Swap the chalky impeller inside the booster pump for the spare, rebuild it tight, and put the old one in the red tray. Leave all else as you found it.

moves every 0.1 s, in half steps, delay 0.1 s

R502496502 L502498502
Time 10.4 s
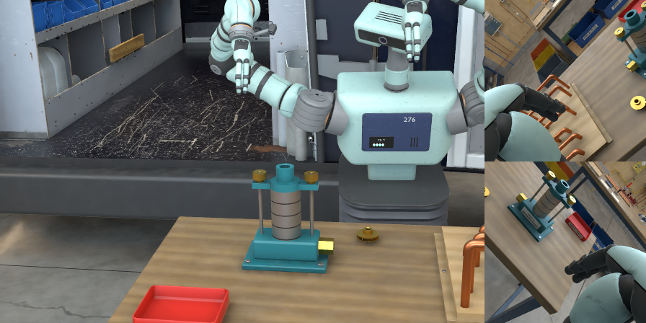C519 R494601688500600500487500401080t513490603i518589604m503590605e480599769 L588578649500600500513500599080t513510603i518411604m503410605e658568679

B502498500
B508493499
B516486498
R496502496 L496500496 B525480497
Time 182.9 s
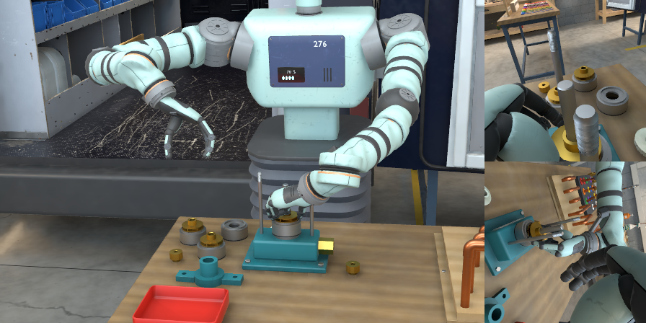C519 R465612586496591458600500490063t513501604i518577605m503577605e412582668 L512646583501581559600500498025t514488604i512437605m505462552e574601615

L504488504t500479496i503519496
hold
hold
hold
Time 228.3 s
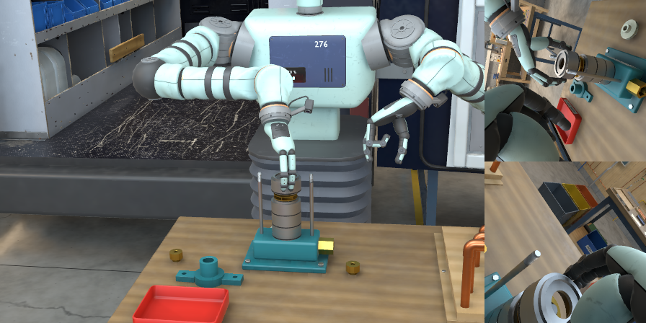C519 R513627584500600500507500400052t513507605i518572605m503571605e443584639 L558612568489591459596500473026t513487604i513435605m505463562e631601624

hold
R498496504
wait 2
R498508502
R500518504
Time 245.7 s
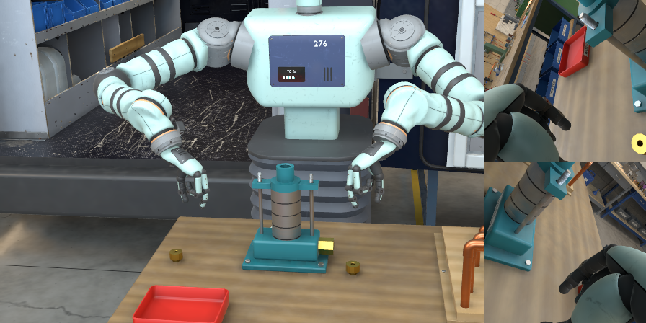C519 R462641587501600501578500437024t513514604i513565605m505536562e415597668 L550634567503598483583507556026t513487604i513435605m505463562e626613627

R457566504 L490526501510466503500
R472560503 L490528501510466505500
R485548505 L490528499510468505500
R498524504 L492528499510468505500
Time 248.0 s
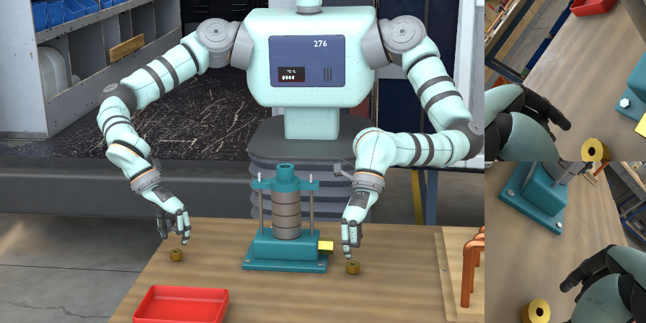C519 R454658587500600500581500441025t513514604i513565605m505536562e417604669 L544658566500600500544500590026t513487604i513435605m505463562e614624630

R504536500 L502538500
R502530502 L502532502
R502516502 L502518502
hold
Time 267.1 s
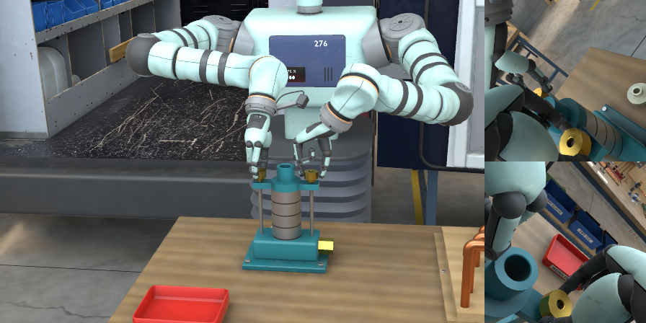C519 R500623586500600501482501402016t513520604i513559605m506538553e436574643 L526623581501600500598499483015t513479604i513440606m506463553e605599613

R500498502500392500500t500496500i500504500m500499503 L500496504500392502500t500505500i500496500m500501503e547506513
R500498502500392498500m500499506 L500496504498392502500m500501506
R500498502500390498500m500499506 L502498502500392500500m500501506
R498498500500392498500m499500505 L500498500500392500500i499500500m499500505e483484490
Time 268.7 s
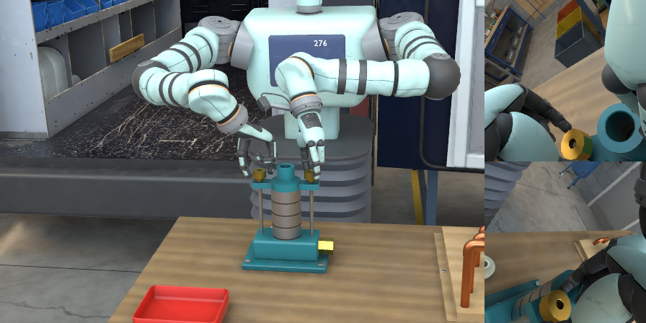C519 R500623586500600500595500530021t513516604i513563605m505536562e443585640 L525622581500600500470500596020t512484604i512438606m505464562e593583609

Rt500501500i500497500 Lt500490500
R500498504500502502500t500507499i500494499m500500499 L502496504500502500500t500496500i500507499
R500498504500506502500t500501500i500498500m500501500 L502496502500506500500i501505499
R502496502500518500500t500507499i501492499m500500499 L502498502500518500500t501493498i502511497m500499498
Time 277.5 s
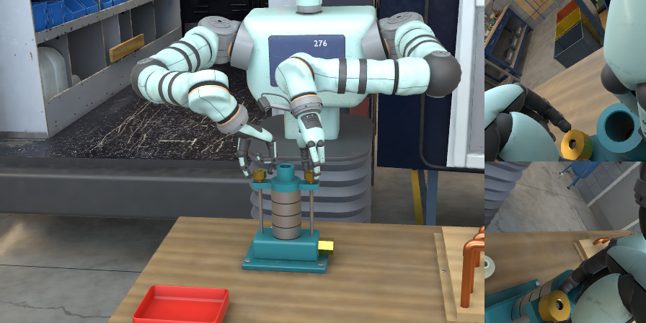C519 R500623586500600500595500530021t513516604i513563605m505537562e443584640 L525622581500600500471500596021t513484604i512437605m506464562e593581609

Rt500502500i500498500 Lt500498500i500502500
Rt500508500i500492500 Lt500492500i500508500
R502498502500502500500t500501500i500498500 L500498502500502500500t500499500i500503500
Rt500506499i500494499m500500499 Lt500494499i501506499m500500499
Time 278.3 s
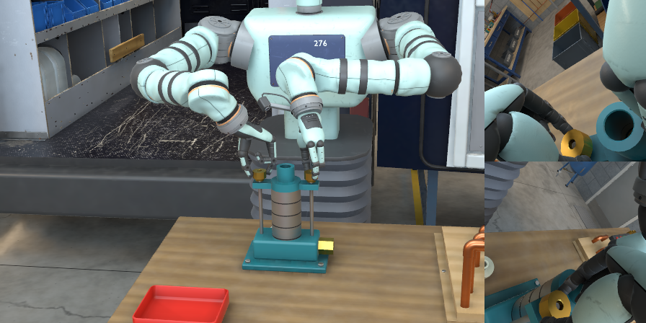C519 R500623586500600500596500527014t513521604i513558605m505537562e442584640 L525623581500600500473500596015t513481604i513442605m505464562e594582609

R500498502500590502500m500500497 L502498504502590500500t501484496i502514496m501500497
R500496504500606500500t502515496i502485495m500500497 L502498504500604500500
R500496504498608500500 L502498502498608502500t500485496i502516495m500500497
R500498502498608500500m500500497 L502498502500608502500
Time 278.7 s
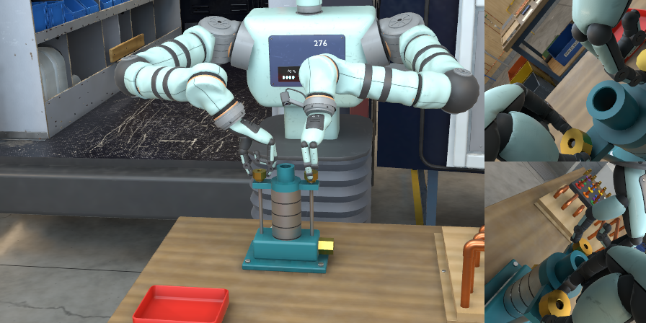C519 R500623586499600501595501469012t512522604i514557605m505537558e431583647 L525623582501600501531499595012t514478604i513443605m506464559e606593612

R500498504498606498500 L502498502500608502500m500500497e529528515
R500496504498606498500 L502498502500608502500t500487496i503516495
R502496502500608500500t502514496m500500498 L502496502500608500500
R502496502500610500500 L500496502500608500500i503517495m500500498
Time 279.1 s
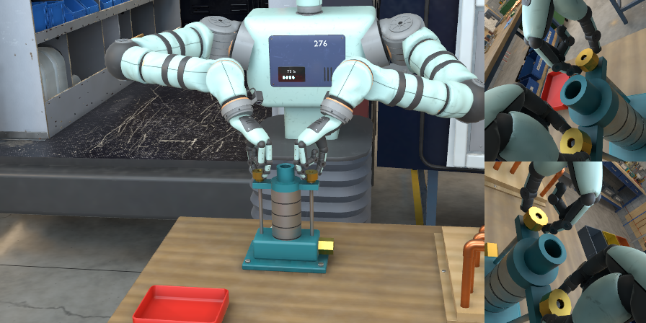C519 R500623587500600501542500409011t512523604i513557605m505537555e428574649 L525623582501600500591499542011t514477604i512443605m506464556e613598615

R500496502498610502500 L500496502502608502500e441498486
R500496502500608502500m500501498 L502496502502608502500
R500496502500600502500 L502496502500602500500m500499498
R500496502500562504500 L500496502498562500500
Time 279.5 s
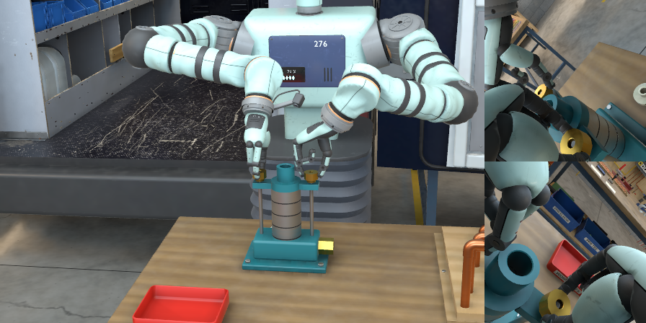C519 R500623586502600500461501408012t513523604i513557605m506537554e441565640 L525623581500600500592500461011t513477604i513443605m506464554e602597612

R500496502500522504500 L500496504498520500500
hold
hold
R500496504500494500500t501511497i501489497 L502496502500494500500t500489498i502512497
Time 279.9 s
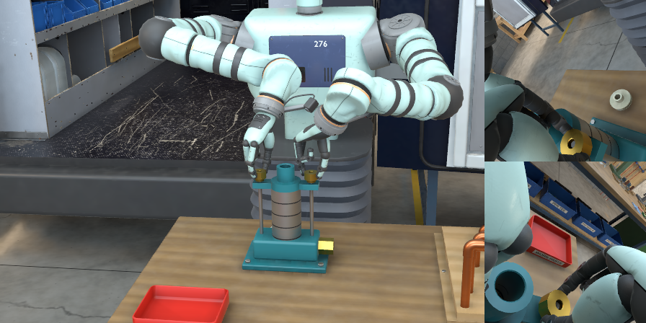C519 R500623586500600500437500422012t513522604i513556605m506538552e449561637 L525623582500600500578500437012t513478604i513443605m506463553e595594611

R500496504500482500500t500504499i500496499 L502496502500482500500t500496499i501504499
R502496502500446500500t500499500i500501500 L502496502500446500500t500501500i500499500
R502496502500410498500t499499500e426544533 L502498502500408498500
R500496504500394498500t499498500i500502500 L500498502500394500500t501502500i500499500e565520516
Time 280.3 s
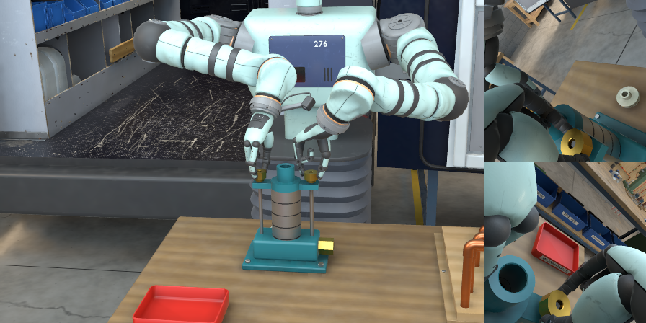C519 R500623586500600500454500411014t513521604i513558605m506538552e444564639 L525623581500600500589500454013t512478604i513442605m506463553e600596612

R500498504500390500500t499498500i500502500 L500496502498392502500t501503500i500499500
R500498502498390500500t500497500 L500496502500392502500t501504500i500497500
R500498502498392498500i501501500 L500498504500392502500t500503500e516490502
R500496500500392498500 L500496504500392500500m500500501
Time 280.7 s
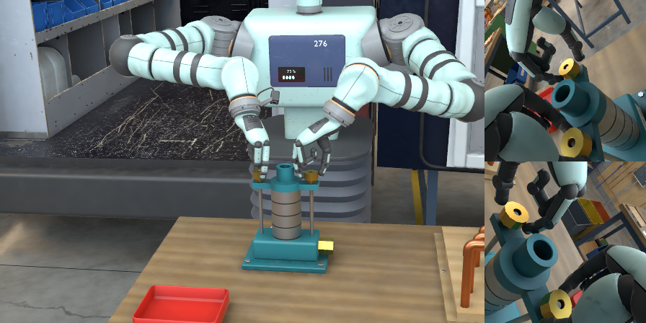C519 R500623587499600501534501406018t512519604i513561605m506538552e429573648 L526623581501600500594499534017t513481604i513440605m506463553e613597614

R498496500500392498500t500498500m500499502 L500496502500392500500m500501505
R500498500500392498500m500499504 L500496500500392502500t500501501m500500505
R500498500500392498500i499501500m500498506 L500496500500392502500m500500505
R502496502500390498500m500499506 L500496502500392500500m500500505
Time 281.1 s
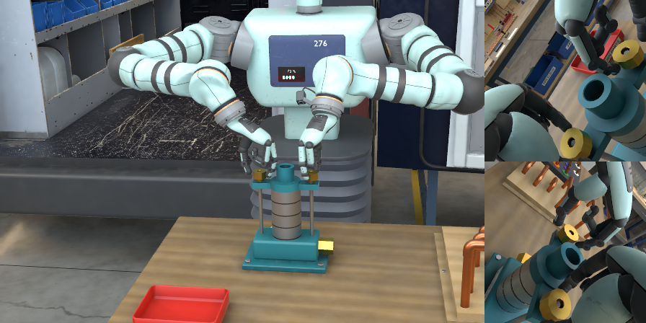C519 R499623587499600501592501461019t513517604i514561605m506537554e429580648 L525623582500600501539499592020t513483604i513438605m506463557e608592612

R504496504500398498500m500500505 L502496502500398498500t500501500
R504496504498438500500 L502494502498436498500m500500503
R504496502498478502500i500501500m500501502
R502496504500496502500
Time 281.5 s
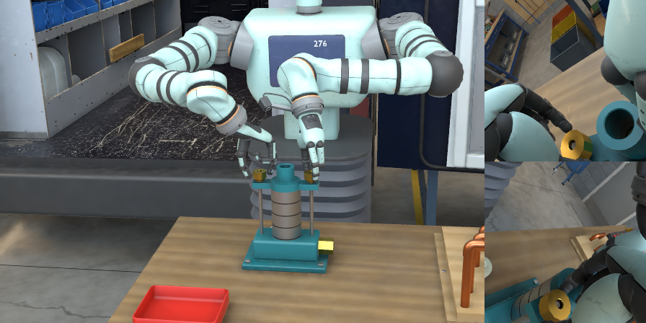C519 R500623586501600500596499528020t513516604i513562605m506536560e442583640 L525623581500600500472500596021t513484605i513438605m506463561e594580608

R502496504m500500501
Rt500502500i500498500m500500501 L502498502t500497500i500503500
Rt500508500i500493500 Lt500491500i500505500
R500498502500502500500t500501500i500498500 Lt500495500i500505500
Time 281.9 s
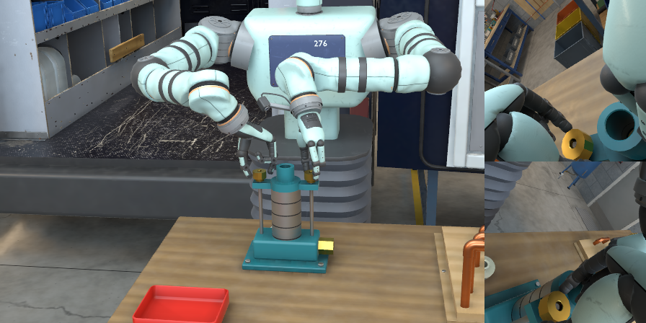C519 R500623587500600500595500530020t513517604i513562605m505537562e442583640 L525623582500600500471500596021t513484605i513438605m506463562e593580608

Rt501506499i501495499m500500499 Lt500495500i500505500
R502496502500502500500t500501500i500498500m499500500 L502496502500502500500t500501500i500505500
R502496502500506500500t501508499i501492499m500500499 L502496502500508500500t500495499i500504499
R502496502500518500500t501513497i501486497m500500497 L502498502500518500500t500489497i501510497m500500498
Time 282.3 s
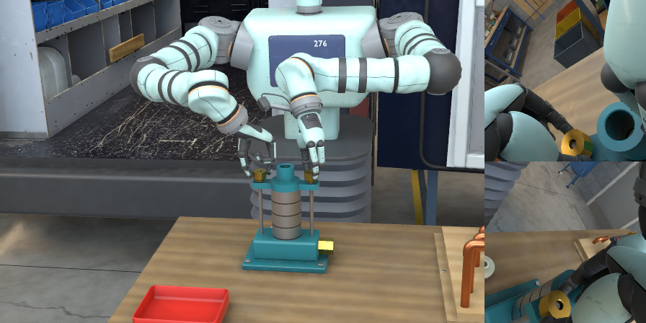C519 R500623586500600500596499528014t513520604i513559605m505537562e442583640 L525623581500600500472500596015t513481605i513443606m506463562e594581608

R500498504500554502500t501515496i502485496 L500498504502554500500t501482495i502515495m500500497
R500498504500590502500t501513497i502487497m500500497 L500498504502590500500t501482495
R500496502498604500500t501511497i501489497m500500497 L502498504500604502500i502516495m500500497
R500498502498608500500t502513497i501487497 L502498504498608502500m500500497
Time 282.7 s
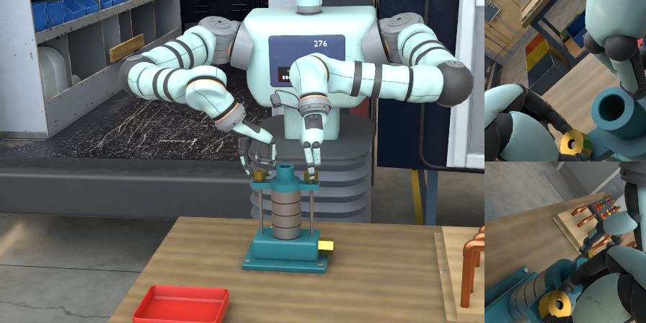C519 R500623586499600501599501489012t512522604i514557605m505537559e434583645 L525623581501600501511499599012t513478604i513444605m506463560e602589610

R500498504500608498500t503514496i501486496m500500497 L502498502498608500500e548540521
R500498504500608498500t503515496i502485496 L502498502500608500500m500500497
R500498502500608500500i502484495m500500498 L502498502502608500500
R500498502498608500500m500500498 L502496502502608502500
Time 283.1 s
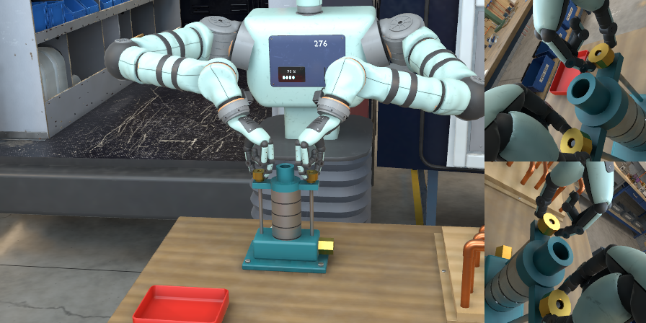C519 R500623587500600501559501419011t512523604i513557605m505537555e427573649 L525623582501600500580499559011t514477604i512443605m506463556e613597614

R502498502498608502500 L500496502502608502500t499485496i503517495m500500498
R502498502500608502500 L500498502500608500500
R500496502500608502500m500501499 L502498502500608500500e423488482
R500496502500602502500 L500496504500602500500m500499499
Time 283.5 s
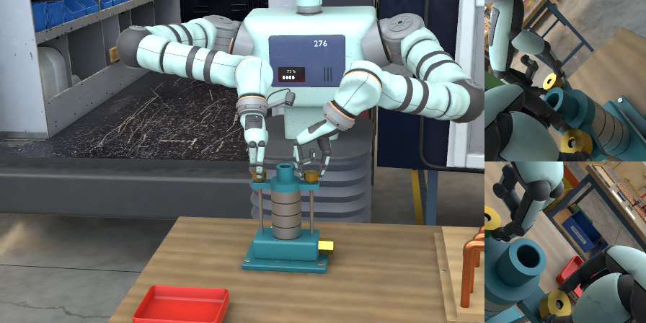C519 R500623586501600500481500402011t512523604i513557605m505537554e437566642 L525623581501600499598499481011t514477604i512443605m506463554e607597613

R500496502500562502500 L500496504500562500500
R500496502500520502500 L500496502500520500500
R500496504500504502500
Rt503511498i500491498
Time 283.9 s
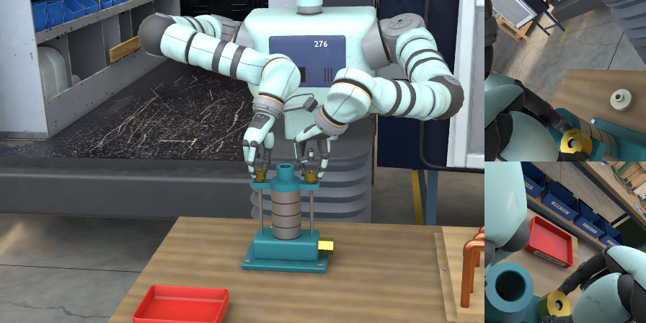C519 R500623586501600500437500422012t512522604i514556605m505538553e449559637 L525623581500600500578500437012t513477604i513443605m506462553e596594611

Rt503506499i500495499
Rt502506499 Lt499489497i502513496
R500498502500494500500t500502499i501498499 L500496504500494500500t500496499i501505499
R500498502500482500500t499500500i501500500 L502496504500482500500t500501500i500499500
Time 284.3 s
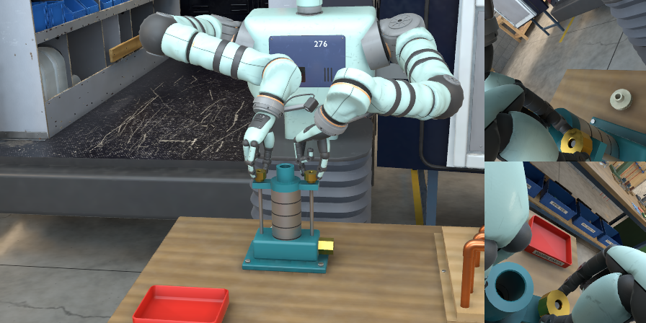C519 R500623586500600500438500422013t513522604i513557605m505538553e449560637 L525623581500600500578500438012t513478604i513443605m506462553e596594611

R502498502500446500500t499499500i500501500 L502498502500446500500t500501500
R502498504500410500500t499499500i500501500 L500498502500410498500t501501500i500498500
R500496504500396498500t499498500i500502500 L500496504500396500500t501502500i500498500
R498496504500392498500t500497500i501503500 L500496504498392500500t500505500i500496500m500500501e557506514
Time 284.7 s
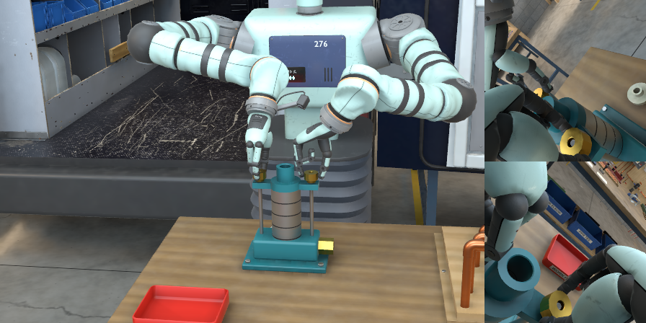C519 R500623586500600500472500404016t513520605i513559605m505538553e440565641 L526623581501600500596499473015t513479605i513440606m506462553e605597612

R498498502500390500500t500497500i501503500 L500498502500392500500m500501505
R498498502498390498500i500502500 L500498502500392502500i500498500m500502506
R500496500498390498500t500498500i499500500m500499502 L500496502500392502500m500501506
R500496498500392498500i499500500m500499506 L500496502500392502500m500500505e469480487
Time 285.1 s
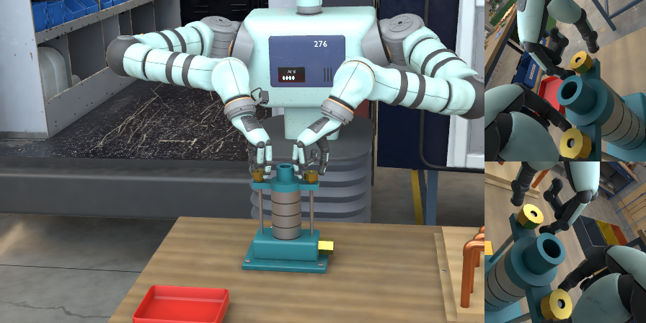C519 R500623587499600501552501415020t512517604i514562605m505538553e427573649 L525623582501600500585499553021t513483605i513437606m506463557e614595614

R500496500500392498500m500498506 L500496500500392500500
R502496502500392498500m500499506 L500496500500392500500
R502496502500392498500i500501500m500500504 L500496502500392500500
R504496502498398498500 L502496502498398498500
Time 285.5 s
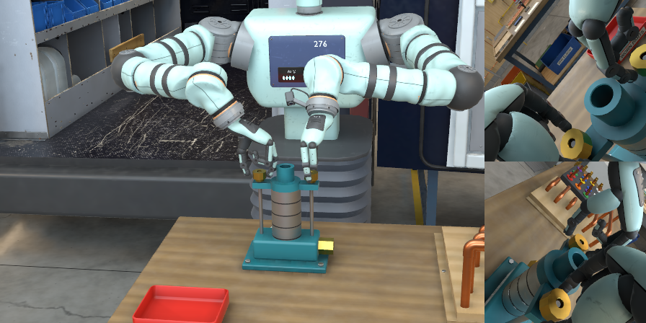C519 R499623586499600501598501481020t512516604i513562605m505536559e432581646 L525623582500600501519499598021t513484605i513437606m506463562e604589610

R504496502498436500500m500501502 L504496502498436498500
R504496504500478502500
L502494504
R502496504
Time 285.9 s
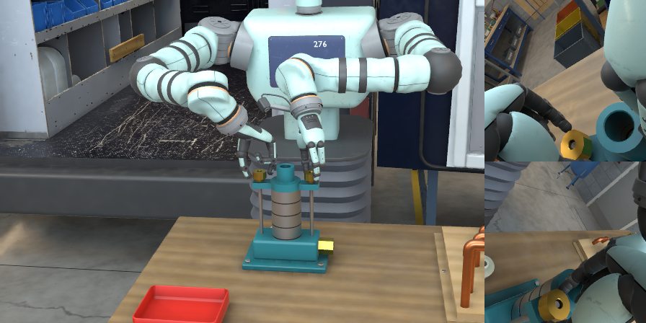C519 R500623586501600500596499530021t512516604i513563605m505537562e442583640 L525623581500600500471500596021t513484605i513437606m506463562e594579608

Rt501503500i500498500 Lt500497500i500504500
Rt501505500i500492500 Lt500495500i500506500
Rt500505500i500490500 L500498502i500506500
Rt500505500i500495500 Lt500495500i500507500
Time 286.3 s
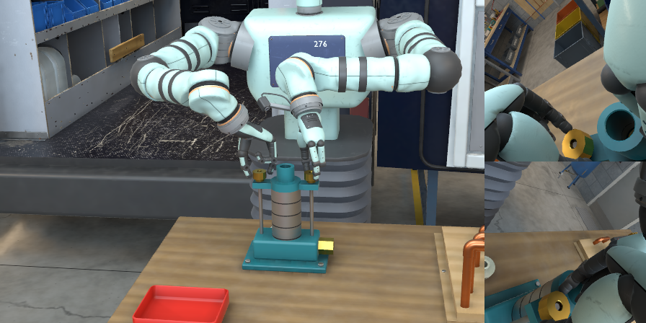C519 R500623586500600500596500529016t513519604i513559605m505537562e442583639 L525623581500600500471500596016t513481605i513441606m506463562e593579608

R500498502500502500500t500504500i500501500 L502498502500502500500t500495500i500506500
R500498502500508500500t500503499i500495499 L502498502500508500500t500495499i501507498
R500498502500518500500t500509498i501488497m500500498 L502498502500518500500t500489497i502512496m500500498
R502498502500554500500t501514496i502482495m500500497 L500498504500554500500t501484495i503517494m500500497
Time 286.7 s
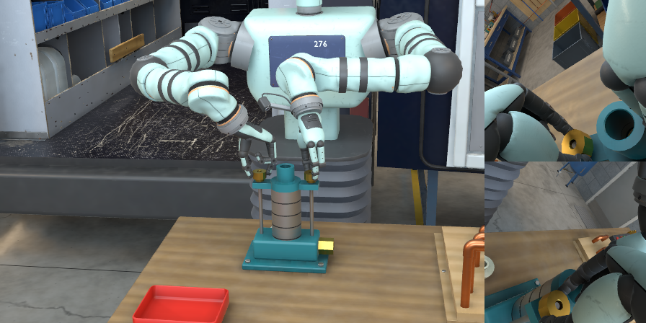C519 R500623586500600500596500527014t513521605i513558606m505537562e442583640 L525623581500600500473500596013t513479605i512444606m506463562e594580608

R502498502500590502500t502515496i503482494e438486540 L500498504502590500500i502516495
R500498504500606502500t502516495i503482494m500500497 L502498504500604500500t501484495i503518494m500500497
R498498504498608500500 L502498504500608502500
R498498504498608498500m500500497 L502498502500608502500m500500497
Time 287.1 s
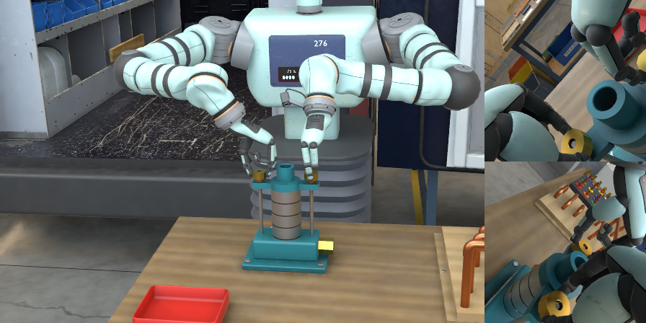C519 R500623586499600501595502469012t512522604i513556605m505537559e431579647 L525623582501600501531499595012t514478604i512444605m506463559e606591611

R500498504498608498500t502515496 L502496502500608502500e531532515
R500498504498608500500 L502496502500608502500
R500496504500608500500t503515496m500500498 L500496502500608502500t500485496m500500498
R502496504500608500500 L502498504500608500500
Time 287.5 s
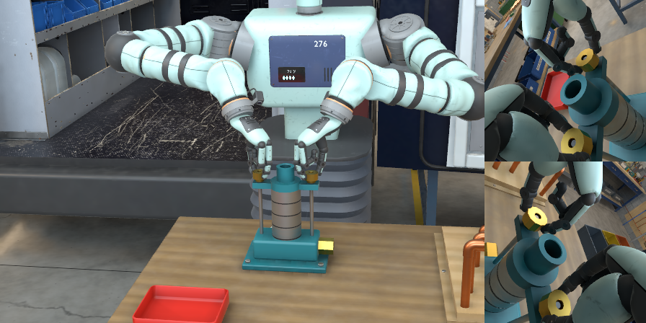C519 R500623586500600501542501409011t512522604i514556605m505537556e428569648 L525623581501600500591499542011t514477604i514443606m506463556e613597614

R502496504498610500500 L502498504502608500500
R500496504498608502500m500500498 L500496502502608500500m500499498
R502496504500600504500 L500496504500602502500
R502496502500564504500 L502496504500562502500
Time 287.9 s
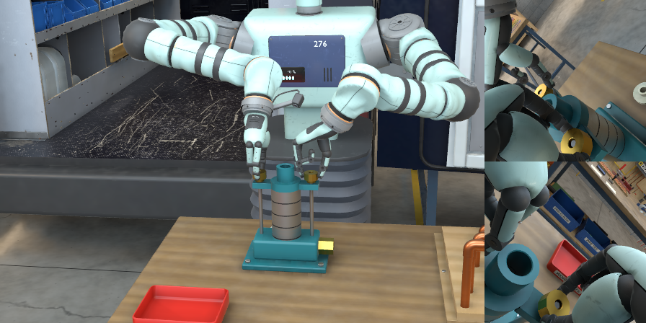C519 R500623586501600500453501412012t513522604i514556605m506537554e447559638 L525623581500600500588500452012t513478604i514443606m506463554e598594611

L502496502500520500500
hold
hold
R502496504500494500500t502512497i501487496m500501499 L502496502500494498500t501488497i501514496
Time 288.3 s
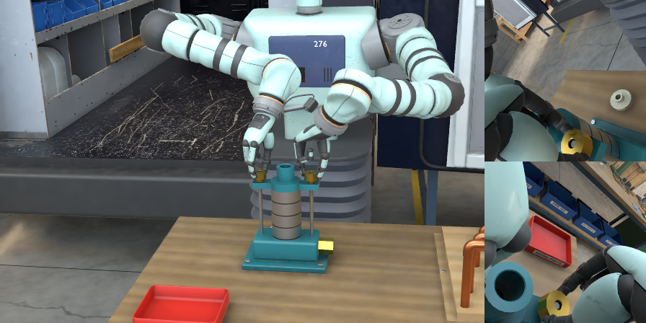C519 R500623586500600500437500422012t513522604i514556605m506537553e450557637 L525623581499600500578500437012t513478604i514444606m506462553e596593610

R502496504500482500500t500504499i500496499m500501500 L502496502500482500500t500496499i500505499
R502498502500448500500t500499500i500501500m500499500 L502496504498446500500t500501500i500499500
R502498504500410500500m500499501 L502496504498408498500t500501500e565526514
R500496504500394498500t500498500i501501500 L502498502500394500500t501502500i501499500
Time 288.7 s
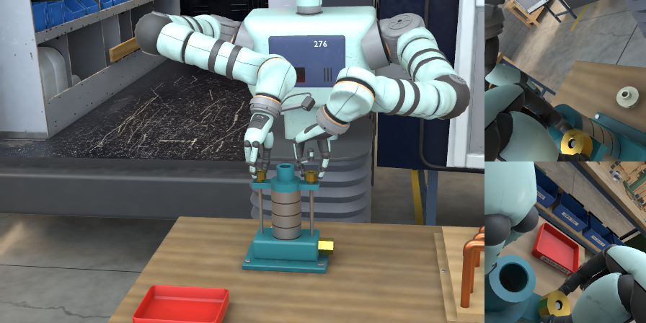C519 R500623586500600500454500411014t513521604i513557605m506537553e445560639 L525623582500600500589500454014t512478604i513442606m506462553e601595611

R500496502500392498500t500497500i501501500 L500498502500392502500t501503500i501498500
R500498502500392498500t500495500i501503500m500500501 L500496502500392502500t500505500i500496500m500500501
R498498502500392498500i500504500m500500505 L500496502500392502500t500504500m500501505e516486502
R498496500498392498500 L500496502500392500500m500502506
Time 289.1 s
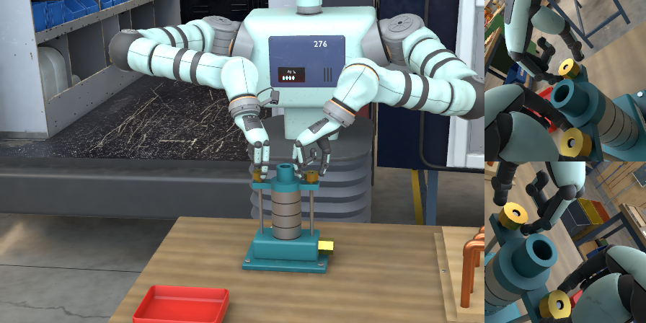C519 R500623587499600501534501406017t513518604i514560606m506537554e429570648 L525623582501600500594499534018t513481604i514439606m506462553e614595614

R500496500498392498500i499501500m500500505 L500496502500392500500i499500499m499501506
R500498500500392498500m500500504 L500498502500390502500m499500505
R502498500500390498500m500500504 L500498500500390500500
R502496502500390498500 L500496502500392500500
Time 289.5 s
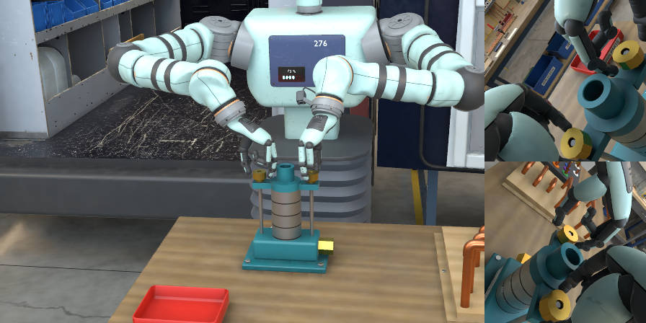C519 R499623587499600501592501461021t513516604i513563606m506536560e429578648 L526623582500600501538499592020t513484604i513438605m505464560e608590611

R504496502500398500500 L500494502498400500500m500500501
R504496504498438500500 L502494502498438498500
R504496504498478500500 L504494502500478498500
R504496504500496502500 L501496506
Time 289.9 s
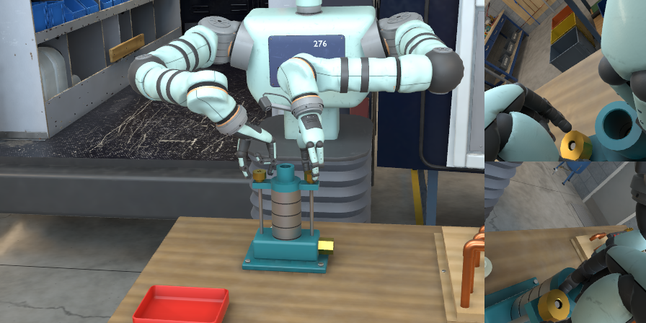C519 R499623586501600500596499528021t513516604i513563606m506536562e442582640 L525623581500600500472500596021t513484604i513437605m505464562e594579608

hold
Rt500502500i500496500 Lt500497500i500502500
Rt500508500i500494500 Lt500492500i500507500
R500498502t500510500i500494500 Lt500499500i500502500
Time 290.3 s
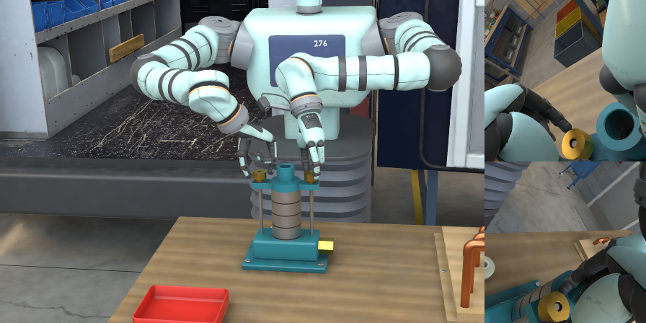C519 R500623587500600500595499530021t513516604i513562606m506536562e442582639 L525623582500600500471500596020t513484604i513438605m505464562e593578608

R500498502500502500500t500504500i500494500 L502498502500502500500t500494499i500506499m500500499
R500498504500504500500i500495499 Lt501489497i501510497m500500497
R502498504500506500500t500507498i501489497m500500498 L502496502500506500500t501483496i502515496
R502498502500518500500t501513496i502484495m500500497 L500496502500518500500t501485496m500500497
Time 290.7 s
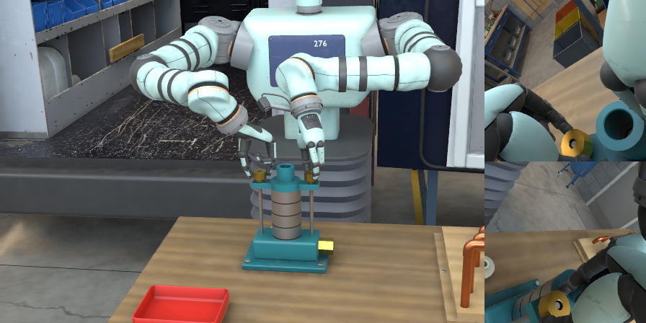C519 R500623587500600500596499528014t513521605i513558606m506536562e442582640 L525623582500600501471500596013t513479604i513442605m505464561e594578608

R500496500500554502500t501516495i502483494 L500498502500554500500m500500497
R498496502500590502500t501516496i502483495m500500497e438482538 L500498502500590500500t501485496
R498498502498606500500t501516496i503483495m500500497 L502496502500604502500m500500497
R498496502498608500500 L502498502500608502500
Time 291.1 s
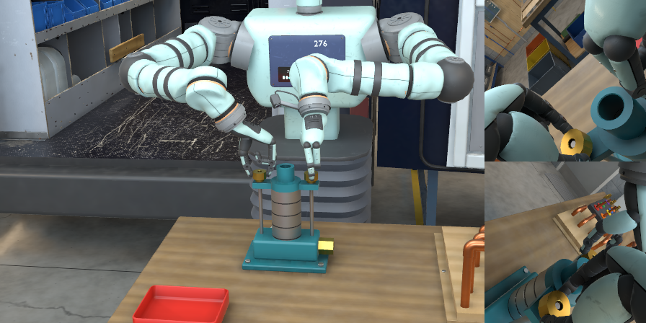C519 R500623586499600501599501489012t513522604i512556605m506536559e434580645 L525623582501600501511499599012t513478604i513443604m505464557e602587610

R500496502498608500500m500500497 L500498502500608500500
R500498504500606498500 L500498502500608502500i502514496m500500498e531532515
R500498504500606498500 L502498502500608502500
R500498502498608500500t504515496m500500498 L502498502500608502500
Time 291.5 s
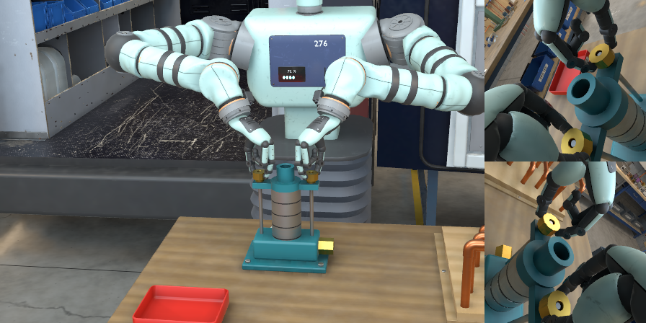C519 R500623587500600501560501420011t511522604i514557606m506537556e428569649 L525623582501600501580499559012t513477604i513443605m505464555e613595614

R500496502498610502500 L500498502500608500500t500487496m500499499
R500496504500610502500 L500498502500608500500
R500498502500608502500m500501499 L500496504500608500500
R500496504500600502500 L500496504500600500500
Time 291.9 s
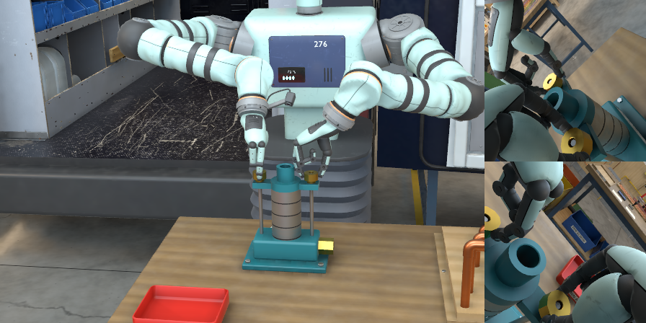C519 R500623586501600501481501402012t512522604i514556606m506537554e438561642 L525623581501600500598499481012t514477604i513443605m505463553e607596612

R500496504498562502500 L500496504500562502500
R500496504500522504500 L500496504498522502500
R500496504500504502500
hold
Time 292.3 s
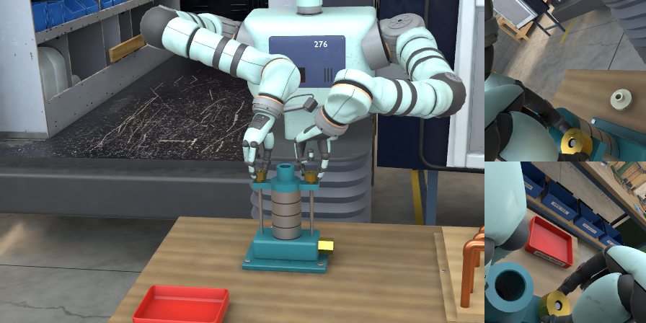C519 R500623586500600500437500422012t513522604i514556606m506537553e451555638 L525623581499600500578501437012t513477604i513443605m505463553e597593610

hold
R502496504500494500500t502512497i501487496 L500496504500494498500t500490497i501511497
R502496504500482500500t501504499i500496499 L500496504500482498500t500496499i500504499
R500496504502446500500t500499500i500501500 L502496504500446500500t500501500i500499500
